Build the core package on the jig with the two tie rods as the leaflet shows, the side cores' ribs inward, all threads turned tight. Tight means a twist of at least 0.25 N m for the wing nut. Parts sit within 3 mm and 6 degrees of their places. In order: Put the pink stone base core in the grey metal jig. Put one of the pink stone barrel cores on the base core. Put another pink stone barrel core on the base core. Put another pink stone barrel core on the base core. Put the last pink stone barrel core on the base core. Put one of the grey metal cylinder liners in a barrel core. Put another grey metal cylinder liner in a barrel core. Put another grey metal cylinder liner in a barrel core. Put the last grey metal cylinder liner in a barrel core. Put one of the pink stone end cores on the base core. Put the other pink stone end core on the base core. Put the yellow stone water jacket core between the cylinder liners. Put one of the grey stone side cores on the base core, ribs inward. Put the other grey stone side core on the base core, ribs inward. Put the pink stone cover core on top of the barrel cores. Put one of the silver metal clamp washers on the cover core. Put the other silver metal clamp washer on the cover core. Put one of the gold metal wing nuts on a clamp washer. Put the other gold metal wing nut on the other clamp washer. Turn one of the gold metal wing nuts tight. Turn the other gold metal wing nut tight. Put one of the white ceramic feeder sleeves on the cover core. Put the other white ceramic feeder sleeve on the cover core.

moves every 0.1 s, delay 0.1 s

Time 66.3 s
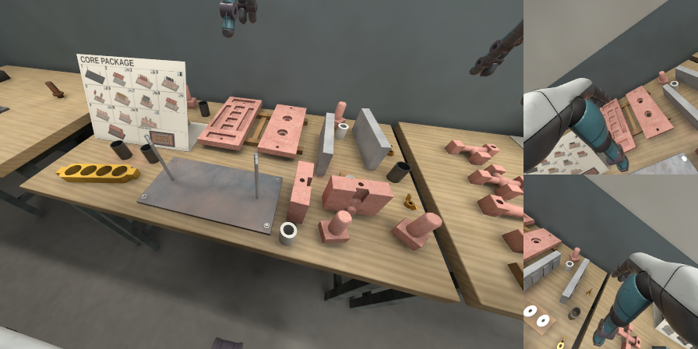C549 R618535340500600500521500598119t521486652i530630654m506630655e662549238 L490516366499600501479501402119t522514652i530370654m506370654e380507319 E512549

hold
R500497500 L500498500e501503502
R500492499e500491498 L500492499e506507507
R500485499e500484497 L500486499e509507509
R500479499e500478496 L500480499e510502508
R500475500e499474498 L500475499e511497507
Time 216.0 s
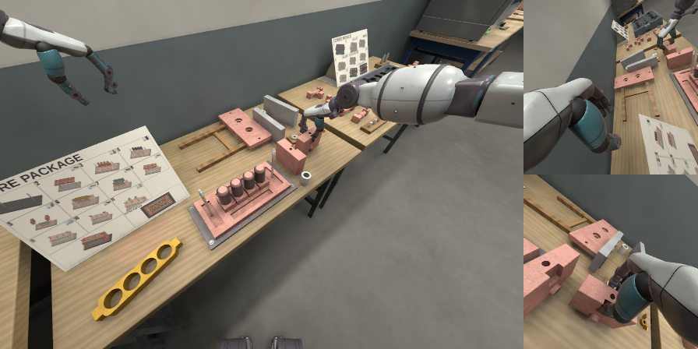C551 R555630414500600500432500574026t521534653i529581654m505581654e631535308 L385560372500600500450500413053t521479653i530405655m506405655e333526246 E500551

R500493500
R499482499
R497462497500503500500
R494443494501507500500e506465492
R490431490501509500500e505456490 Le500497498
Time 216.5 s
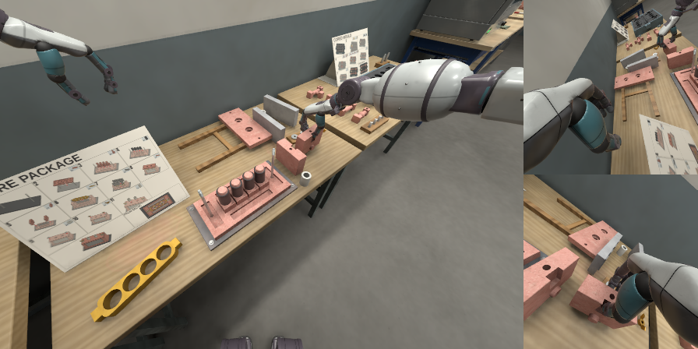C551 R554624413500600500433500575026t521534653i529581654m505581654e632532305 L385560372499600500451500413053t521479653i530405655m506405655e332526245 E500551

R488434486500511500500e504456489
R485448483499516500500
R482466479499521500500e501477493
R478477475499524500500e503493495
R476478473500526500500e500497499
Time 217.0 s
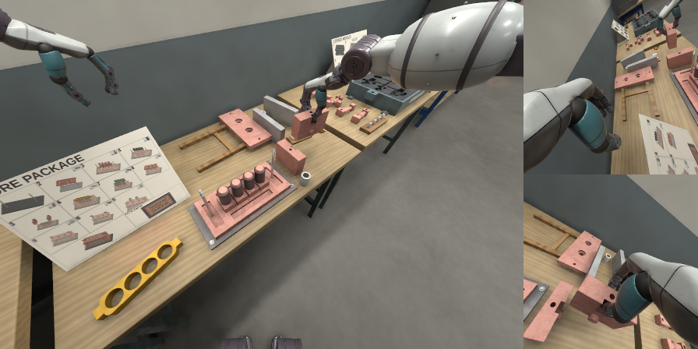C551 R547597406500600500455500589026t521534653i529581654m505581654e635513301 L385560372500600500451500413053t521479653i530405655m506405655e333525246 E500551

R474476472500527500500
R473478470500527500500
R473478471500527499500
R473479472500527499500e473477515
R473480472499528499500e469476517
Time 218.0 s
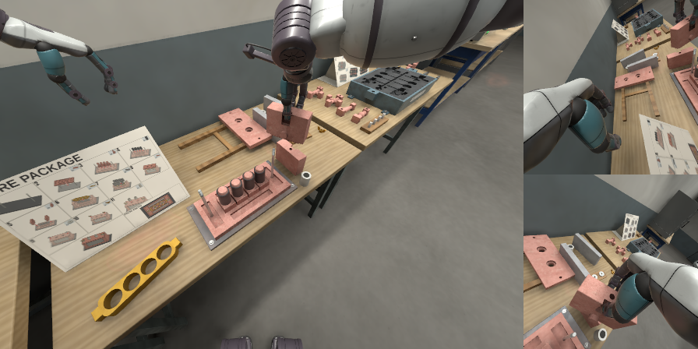C551 R522578376499600501550500587026t521534653i529581654m505581654e614497311 L385560372499600500451500413053t521479653i530405655m506405655e333525245 E500551

R477495476498523499500e458484514
R483501481499518499500e467493512
R491506489499511499500e481501509
R497506496e492503505
R500504499e497502502
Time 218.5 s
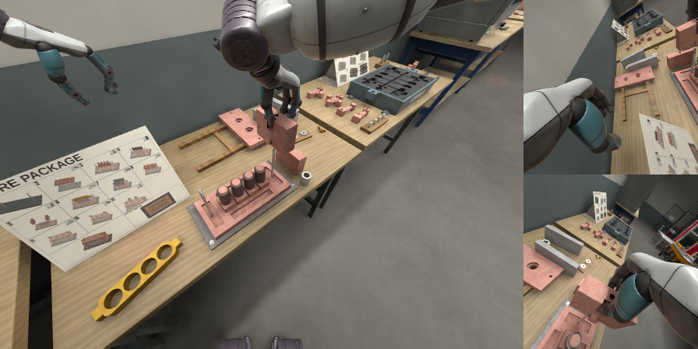C551 R512577365500600501578499563026t521534653i529581654m505581654e597491317 L385560372500600500451500413053t521479653i530405655m506405655e333525245 E500551

R500501499e501500500
R500499499
hold
R500498499
hold
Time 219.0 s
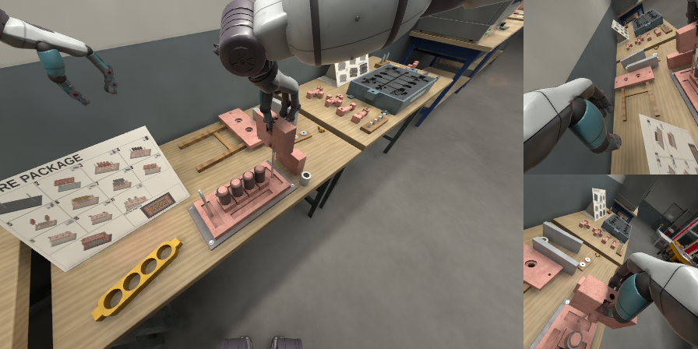C551 R512579365500600500578500562026t521534653i529581654m505581654e596492318 L385560372499600500451500413053t521479653i530405655m506405655e333525245 E500551

hold
R500497499500500501500
hold
hold
hold
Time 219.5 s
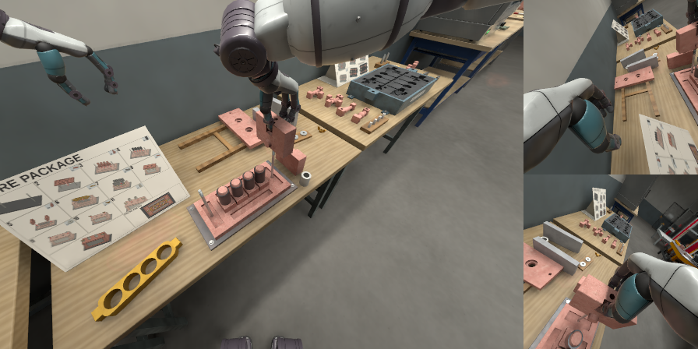C551 R512580365500600500578500562026t521534653i529581654m505581654e596492318 L385560372499600500451500413053t521479653i530405655m506405655e333525245 E500551

hold
hold
R500496499i500484495m501488496
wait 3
R500497499
R500499498500499501500
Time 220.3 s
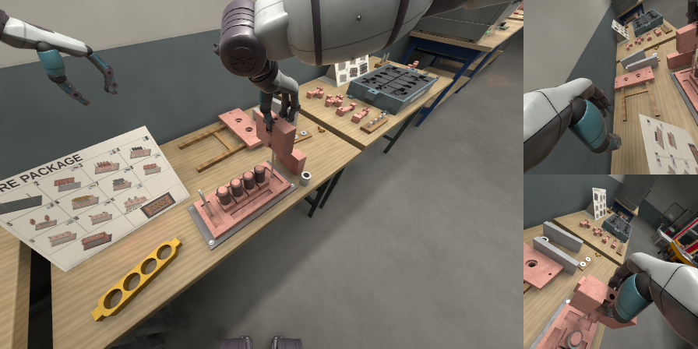C551 R512579365500600500578500562026t522534653i530581654m506580655e596492318 L385560372499600500451500413053t521479653i530405655m506405655e333525245 E500551

R501502498500498502500
R501503498
R501502499500499501500
R500502499
R499502499
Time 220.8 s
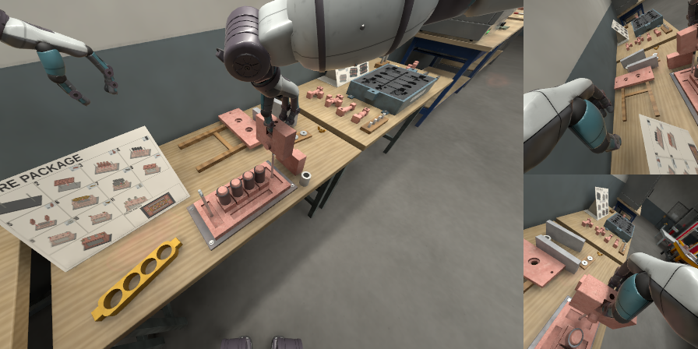C551 R512582365498600500577502564026t522534653i530581654m506580655e597494318 L385560372499600500451500413053t521479653i530405655m506405655e333525245 E500551

R499502499e499499500
R500501500e499499500
hold
R500497499
hold
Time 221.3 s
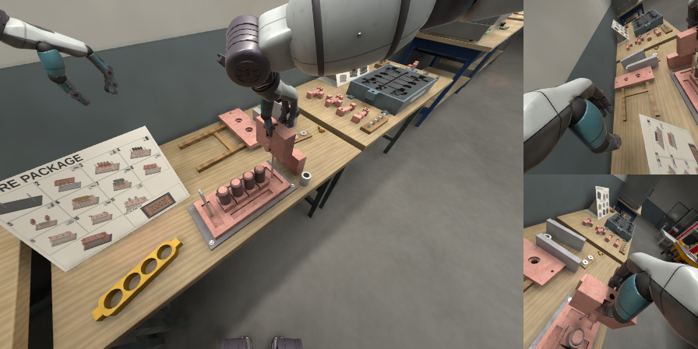C551 R512584365498600500577502564026t522534653i530581654m506580655e597495319 L385560372499600500451500413053t521479653i530405655m506405655e333525245 E500551

hold
R500505499
R500516500
R500529500e497515507
R500535500500500501500e495518508
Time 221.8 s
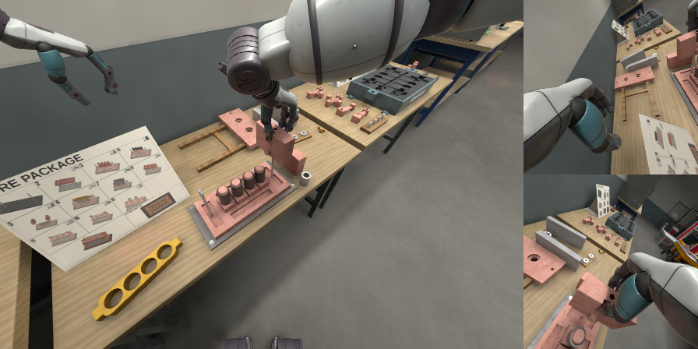C551 R512590365498600500577502564026t522534653i530581654m506580655e597497320 L385560372499600500451500413053t521479653i530405655m506405655e333525246 E500551

R500539499e494521509
R500539499e495522509
R500539499e494523509 Le500497498
R500538499e494522508
R501532499e495518507
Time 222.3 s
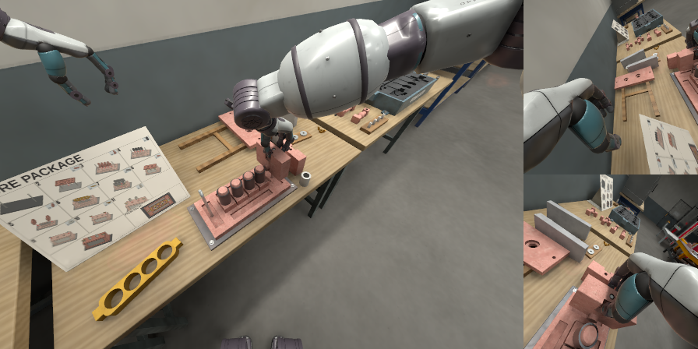C551 R512612365498600499577502564026t522534653i530581654m506580655e594508325 L385560372499600500451500413053t521479653i530405655m506405655e333525245 E500551

R500520500e497512504
R500513499e498509502
R500509499e499508502 Le500498500
R500503500e499503501 Le500497500
R501504499e500503501 Le500500501
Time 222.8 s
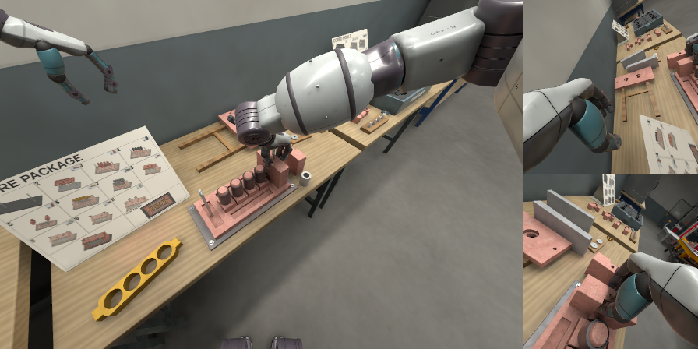C551 R512623365498600500577502564026t522534653i530581654m506580655e592515327 L385560372499600500451500413053t521479653i530405655m506405655e333525245 E500551

R500500499e500501500
Re500501500
hold
hold
R500502500t501521494i500488496m500491496
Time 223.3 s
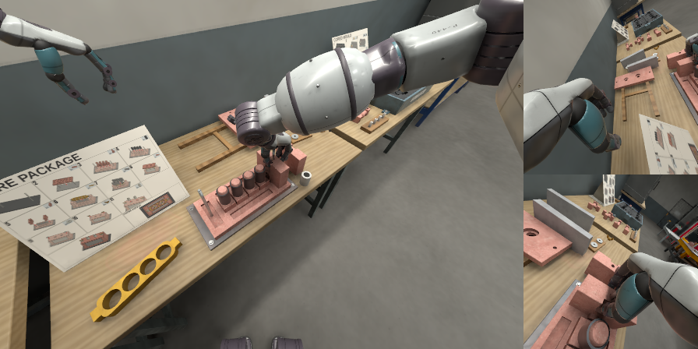C551 R512622364498600500577502564026t522534653i530580654m506580655e592515327 L385559372499600500451500413053t521479653i530405655m506405655e333524245 E500551

R500501500t500507499i500496499m500497499
Rt500499500i500501500m500501500
hold
Ri500501500m500501500
Rt500499500i500501500m500501500
R500498499t500498500i500503500m500503500
R500495500t500494500i500507500m500508500
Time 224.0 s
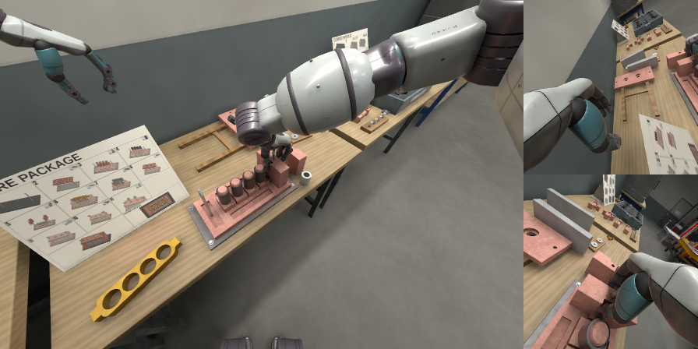C551 R512622364497600500577502564031t522532653i530583654m506582655e592515327 L385559372499600500451500413053t521479653i530405655m506405655e333524245 E500551

R500488500i500507500
R500481500t500499500i500501500m500501500e502486497
R501469500t500499500i500502500m500501500e506479493
R502462498500497500500t500498500m500502500e510475490
R511475493500488500500
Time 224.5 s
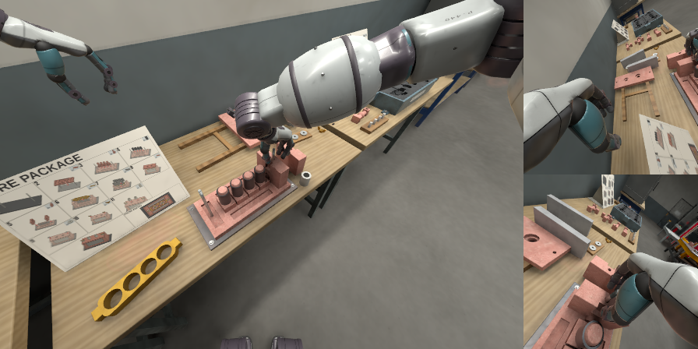C551 R512614365497600500577502564041t522527653i530589654m506588655e594511326 L385560372500600500451500413053t521479653i530405655m506405655e333524245 E500551

R520492489500478499500
R525503487500473499500
R526504486500471500500e548496473
R525504486500471500500e549498470
R525504485500472500500e550502467
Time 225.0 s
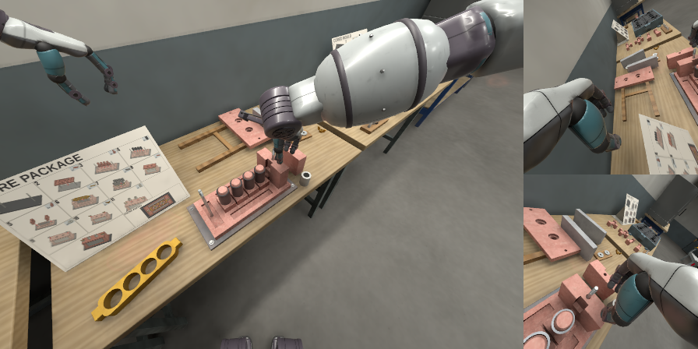C551 R521609359498600499547501588045t522525653i530591654m506591655e612505316 L385560372500600500451500413053t521479653i530405655m506405655e333524245 E500551

R524504485500472500500e554511463 Le499504502
R525504485500471501500e556521458
R526505485499471501500e556527454
R526505486499472501500e554530451
R525504486500472501500e549529449
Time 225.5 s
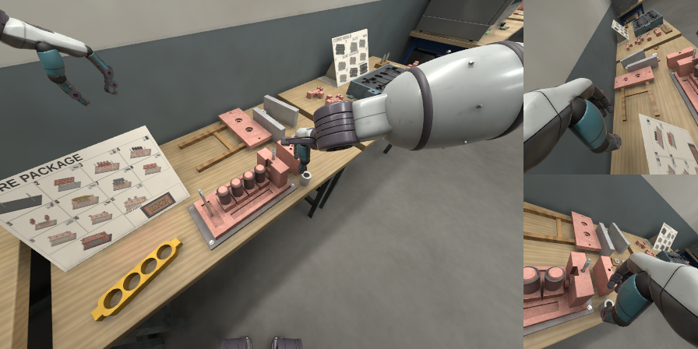C551 R534611351500600499497501600045t522525653i530591654m506591655e639512296 L385560372500600500451500413053t521479653i530405655m506405655e333526245 E500551

R525505486500472501500e543528449
R525504486500471500500e535524450
R525503486500471500500e530519454
R525506486499473501500
R524504488499474501500
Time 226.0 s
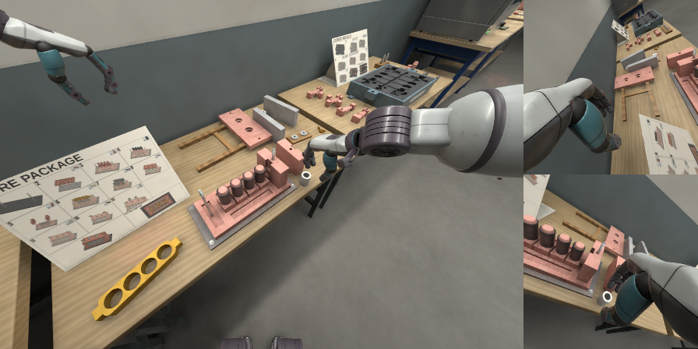C551 R547613344501600500447501585045t522525653i530591654m506591655e659525272 L385560372500600500451500413053t521479653i530405655m506405655e333526246 E500551

R523503488499475501500
R522503488499475501500
R520503489499477501500e509511480
R518503491499479501500e506513484
R515503492499483501500
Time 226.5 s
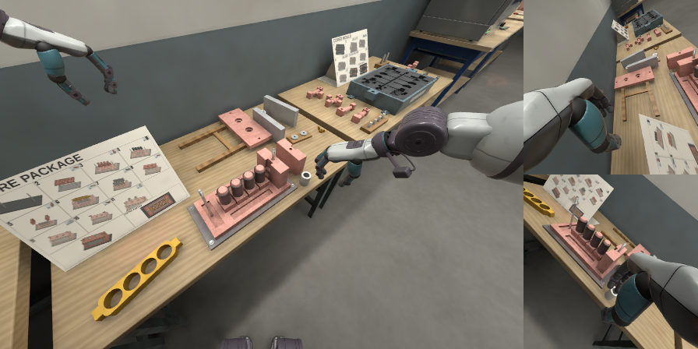C551 R559614337500600501415500553046t522525653i530591654m506591655e666528256 L385560372500600500451500413053t521479653i530405655m506405655e333526246 E500551

R510501495499488500500
R505501497499493500500
hold
hold
hold
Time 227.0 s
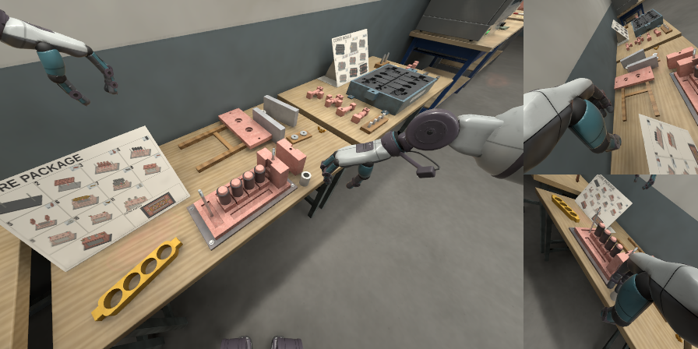C551 R563615335499600500406499535046t522525653i530591654m506591655e668532253 L385560372499600500451500413053t521479653i530405655m506405655e333526246 E500551

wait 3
R501501500
hold
R500501500
hold
hold
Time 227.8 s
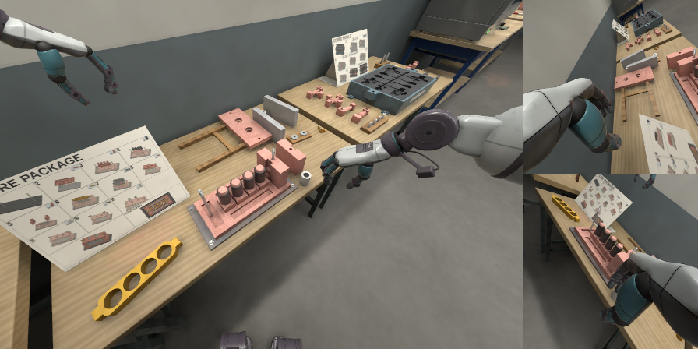C551 R564615335499600500406499535046t522525653i530591654m506591655e668532253 L385560372499600500451500413053t521479653i530405655m506405655e333526246 E500551

hold
B500499501
B500496504
B500493507
B500491510
B500488513
B500485516
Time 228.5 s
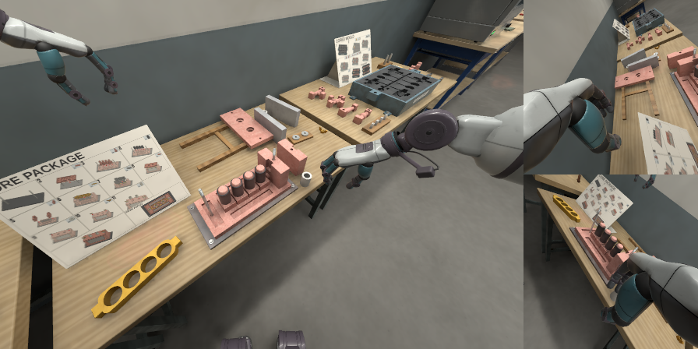C551 R564615335499600500406500535046t522525653i530591654m506591655e668532253 L385560372500600500451500413053t521479653i530405655m506405655e333526246 E500551

B500483519
B500481521
B501479524
B501476527
B501474529
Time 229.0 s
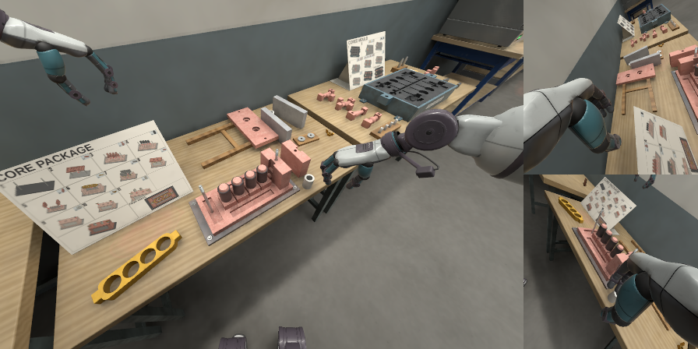C551 R564615335499600500406500535046t522525653i530591654m506591655e668532253 L385560372500600500451500413053t521479653i530405655m506405655e333526246 E500551

B500472531
R501500500 B501470533
B501468535
B501466537
B501465539
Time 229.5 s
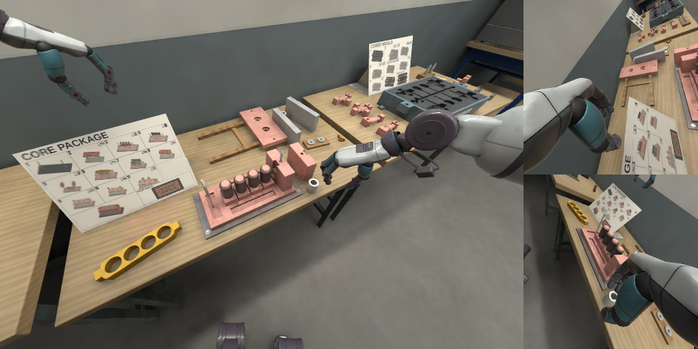C551 R564615335499600500406500535046t522525653i530591654m506591655e668532253 L385560372500600500451500413053t521479653i530405655m506405655e333526246 E500551

B501463540
B501462541
B501461542
B502461544
B502460544
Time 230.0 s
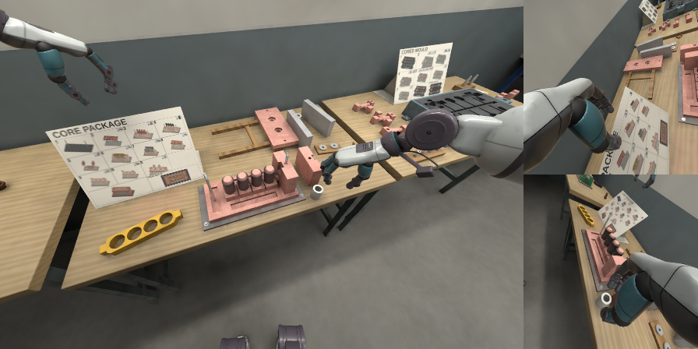C551 R564615335499600500406500535046t522525653i530591654m506591655e668532253 L385560372500600500451500413053t521479653i530405655m506405655e333526246 E500551

B502460545
B501459545
B501459546
B501459545
B502459545
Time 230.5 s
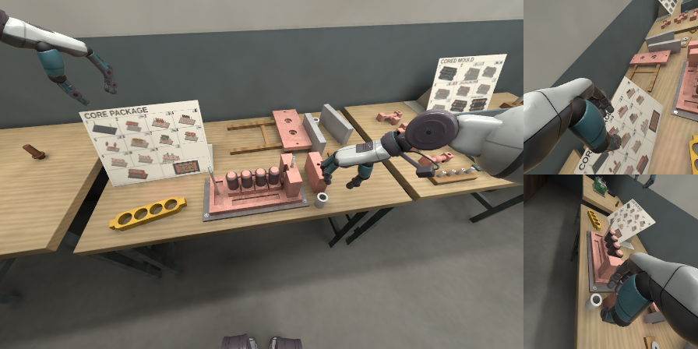C551 R564615335499600500406500535046t522525653i530591654m506591655e668532253 L385560372500600500451500413053t521479653i530405655m506405655e333526246 E500551

B502459545
B502460544
B501461543
B501462542
B501463541
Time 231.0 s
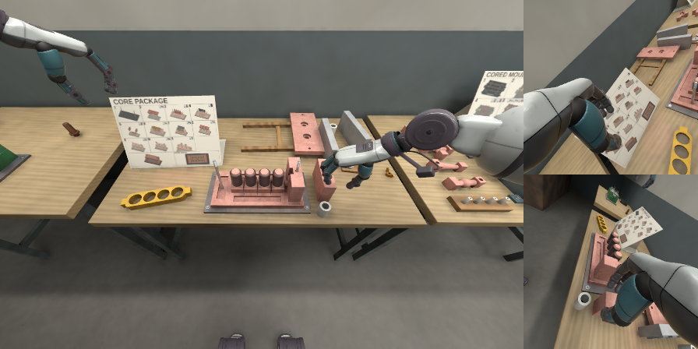C551 R564615335499600500406499535046t522525653i530591654m506591655e668532253 L385560372500600500451500413053t521479653i530405655m506405655e332526245 E500551

B501464540
B501465538
B501467536
B501469534
B501471533
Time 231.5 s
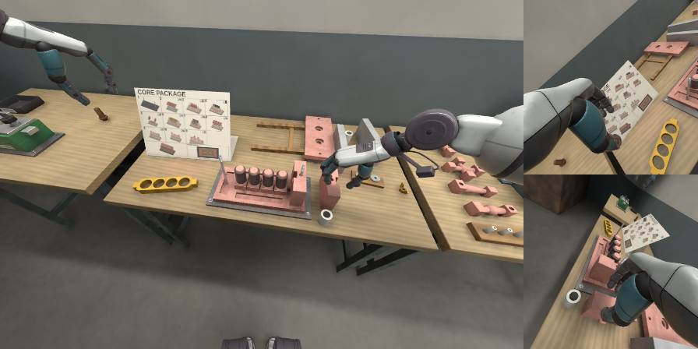C551 R564615335499600500406499535046t522525653i530591654m506591655e667532253 L385560372500600500451500413053t521479653i530405655m506405655e332526245 E500551

B501472531
B500474528
B500477525
B500479523
B501481521
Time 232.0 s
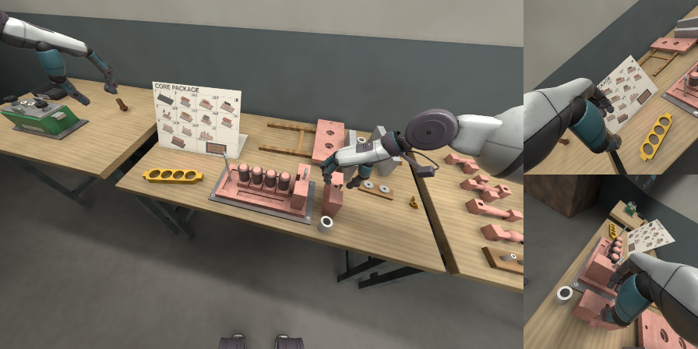C551 R563615335499600500406499535046t522525653i530591654m506591655e667532253 L385560372499600500451500413053t521479653i530405655m506405655e332526245 E500551

B500484518
B500487515
B500489512
B500492509
B500495506
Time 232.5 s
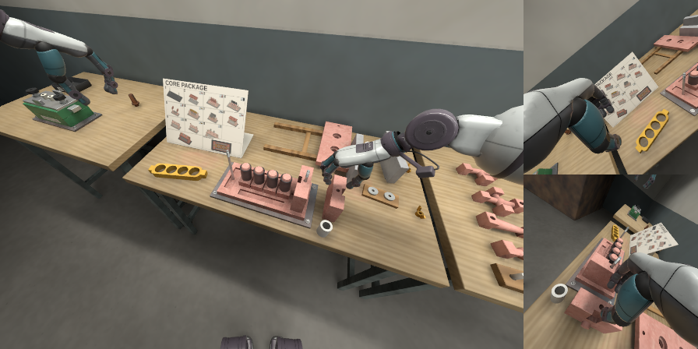C551 R564615335499600500406499535046t522525653i530591654m506591655e668532253 L385560372499600500451500413053t521479653i530405655m506405655e333526246 E500551

hold
hold
R500501500 L500502500i500501500
R503504498 L503510500500498500500t500503500i500497500m500497500
R507508497500501499500 L506522500500497500500t500507500i500494500m500493500
